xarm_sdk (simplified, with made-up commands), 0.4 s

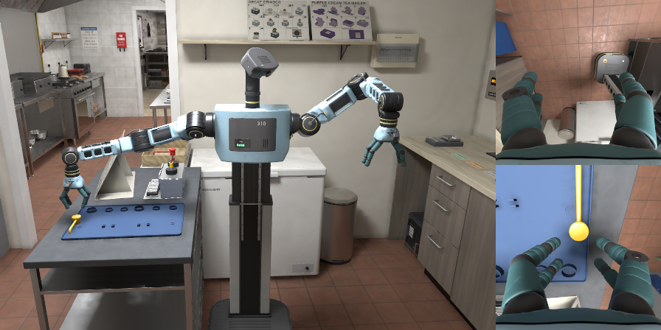R 105 -774 90, 0 0 -100, 9 -100 0, 50, tips 18 -33 132, 19 33 131, -19 33 131, -19 -33 131. L 345 478 367, 0 0 -100, 0 -100 0, 112, tips 19 66 131, 19 -66 131, -19 -66 131, -19 66 131. Base. Camera 1774 -43 820, -95 1 -31, 1 100 1
right.set_servo_cartesian([104.5, -773.5, 89.5, 179.9, 0.0, 5.0])
right.set_gripper_position(377)
right.move_thumb(18.4, -32.8, 131.5)
right.move_index(18.6, 33.0, 131.4)
right.move_middle(-18.6, 32.8, 131.0)
right.move_ring(-18.6, -32.9, 131.1)
left.set_servo_cartesian([344.9, 477.7, 367.4, 180.0, 0.1, 0.0])
left.set_gripper_position(850)
left.move_thumb(18.6, 66.1, 131.0)
left.move_index(18.6, -66.1, 131.0)
left.move_middle(-18.6, -66.1, 131.0)
left.move_ring(-18.6, 66.1, 131.0)
base.move(0.0, 0.0, 0.0)

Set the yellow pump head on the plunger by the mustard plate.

right.set_servo_cartesian([105.0, -774.2, 68.1, 179.8, 0.0, 5.0])
right.move_index(18.6, 33.1, 131.4)
right.move_middle(-18.6, 32.9, 131.0)
right.move_ring(-18.6, -32.9, 131.0)
left.set_servo_cartesian([344.7, 477.9, 367.4, 179.9, 0.1, 0.0])
base.move(-0.1, 0.0, 0.0)
